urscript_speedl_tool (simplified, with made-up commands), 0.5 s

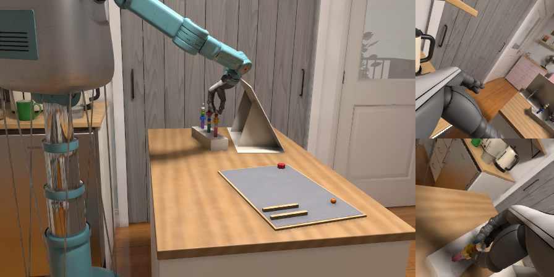R 43 305 1531, 0 100 0, -68 0 73, 18, tips 15 30 124, 24 64 126, 6 63 125. L -676 164 1769, 85 37 -38, -36 -12 -93, 96, tips 15 12 123, 21 -106 124, 4 -106 125. Base. Camera 463, 0 27 96, 100 -2 0

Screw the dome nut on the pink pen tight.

right: speedl(in_tool([0.000, 0.000, 0.000, 0.00, 0.00, 0.12]), a=5)
right: rq_move(249)
right: set_thumb([0.000, 0.013, -0.001])
right: set_index([-0.001, -0.010, -0.001])
right: set_middle([0.000, -0.011, -0.001])
left: speedl(in_tool([0.000, 0.000, 0.000, 0.00, 0.00, 0.00]), a=5)
left: rq_move(0)
left: set_thumb([0.000, 0.000, 0.000])
left: set_index([0.000, 0.000, 0.000])
left: set_middle([0.000, 0.000, 0.000])
set_base([0.000, 0.000, 0.000])
